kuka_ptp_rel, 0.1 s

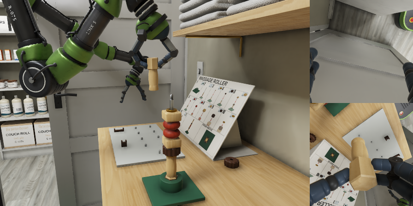R joints 37 9 132 13 -102 -161, 444 -408 339, 17 29 -94, -75 66 7, 23, tips 0 -20 128, 12 21 130, -12 19 130. L joints 2 48 28 -1 -116 -2, 637 241 107, 0 0 -100, -100 0 0, 126, tips 0 75 145, 12 -74 147, -12 -74 147. Torso joints 816. Base. Camera 141 -995 378, 45 87 -22, 89 -46 -1

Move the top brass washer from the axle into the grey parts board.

R: PTP_REL {A1 -2.28, A2 -3.40, A3 -1.01, A4 -1.39, A5 4.55, A6 0.80}
R: GRIP(7.6)
L: PTP_REL {A1 0.01, A2 0.06, A3 -0.12, A4 0.00, A5 0.06, A6 -0.01}
